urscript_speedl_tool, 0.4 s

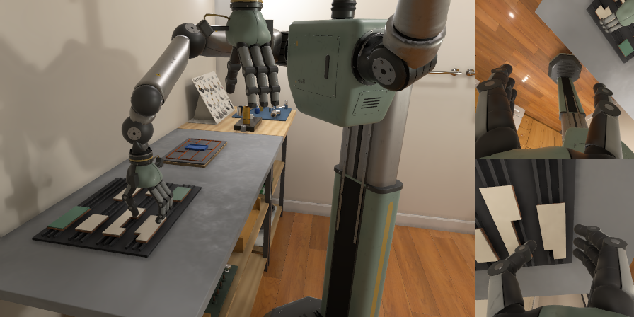R -242 470 849, 3 100 0, 97 -3 -23, 61, tips 0 -40 145, 23 39 146, 0 39 146, -23 39 146. L 16 114 688, 0 100 0, -42 0 91, 126, tips 0 76 145, 23 -74 147, 0 -74 147, -23 -74 147. Base. Camera 537, 0 35 94, 100 0 0

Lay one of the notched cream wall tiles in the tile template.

speedl(in_tool([-0.003, -0.005, 0.081, 0.00, 0.00, 0.00]), a=5) # right
rq_move(141) # right
set_thumb([0.000, -0.001, 0.000]) # right
set_index([0.000, 0.002, 0.000]) # right
set_middle([0.000, 0.002, 0.000]) # right
set_ring([0.000, 0.002, 0.000]) # right
speedl(in_tool([0.000, 0.000, 0.000, 0.00, 0.00, 0.00]), a=5) # left
rq_move(0) # left
set_thumb([0.000, 0.000, 0.000]) # left
set_index([0.000, 0.000, 0.000]) # left
set_middle([0.000, 0.000, 0.000]) # left
set_ring([0.000, 0.000, 0.000]) # left
set_base([0.000, 0.000, 0.000])
